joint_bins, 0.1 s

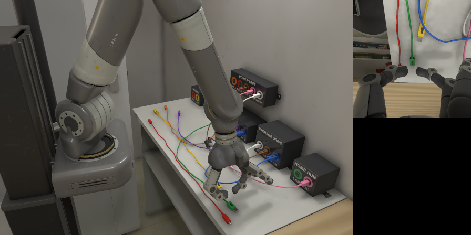R joints 33 21 23 136 -53 28 11, 438 -124 50, 8 -18 -98, 98 21 4, 17, tips 0 -22 158, 30 123 158, 0 19 160, -30 125 157. Torso joints 704. Camera 123 -699 648, 22 85 -47, 97 -25 0

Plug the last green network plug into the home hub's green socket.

123 132 125 130 116 123 146 29 128 128 128 128 128 128 128 128 128 128 128 128 128
